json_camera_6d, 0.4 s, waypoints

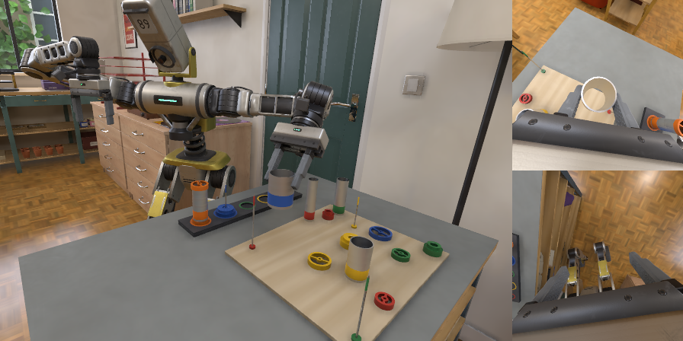R -513 -164 920, -4 95 32, -95 -13 27, 110. L 55 19 601, -40 88 -26, -82 -21 54, 53. Base. Camera 427, 4 -95 -32
{"right": {"position": [-0.513, -0.164, 0.920], "rotation": [-0.297, 0.300, -0.907, -0.954, -0.129, 0.270], "gripper": 0.110}, "left": {"position": [0.055, 0.019, 0.601], "rotation": [-0.418, -0.423, -0.804, -0.818, -0.211, 0.536], "gripper": 0.053}, "base": [0.000, 0.000, 0.000]}

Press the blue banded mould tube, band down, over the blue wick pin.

{"right": {"position": [-0.513, -0.164, 0.920], "rotation": [-0.297, 0.299, -0.907, -0.954, -0.129, 0.270], "gripper": 0.110}, "left": {"position": [-0.008, -0.029, 0.690], "rotation": [-0.643, -0.515, -0.566, -0.479, -0.306, 0.823], "gripper": 0.043}, "base": [0.000, 0.000, 0.000]}
